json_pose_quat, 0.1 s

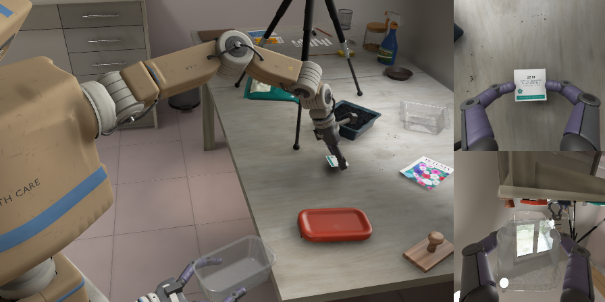R 381 259 56, 26 96 -7, -96 26 0, 69, tips 0 -44 146, 0 41 146. L 320 810 22, 26 31 -91, 77 -64 0, 45, tips 0 33 131, 0 -29 131. Camera 732 -129 719, -56 61 -57, 74 68 0
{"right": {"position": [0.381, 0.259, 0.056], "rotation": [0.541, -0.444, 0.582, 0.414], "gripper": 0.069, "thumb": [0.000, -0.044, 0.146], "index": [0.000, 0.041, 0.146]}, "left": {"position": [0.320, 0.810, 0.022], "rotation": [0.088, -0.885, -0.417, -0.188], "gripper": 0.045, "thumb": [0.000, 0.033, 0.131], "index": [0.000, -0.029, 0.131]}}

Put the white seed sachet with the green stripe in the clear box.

{"right": {"gripper": 0.055, "thumb": [0.000, -0.011, 0.138], "index": [0.000, -0.007, 0.129]}, "left": {"position": [0.321, 0.809, 0.025], "rotation": [0.087, -0.887, -0.413, -0.188], "gripper": 0.031, "thumb": [0.000, 0.029, 0.130], "index": [0.000, -0.024, 0.129]}}
